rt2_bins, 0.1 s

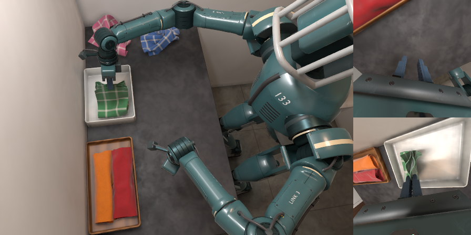R 626 -206 138, 9 26 -96, 1 -97 -26, 4. L 424 123 134, 1 -13 -99, -64 -76 9, 29. Camera 511 372 1063, -12 -40 -91, -99 15 6

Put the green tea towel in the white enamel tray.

0 128 123 124 132 127 128 255 128 128 128 128 128 128 189
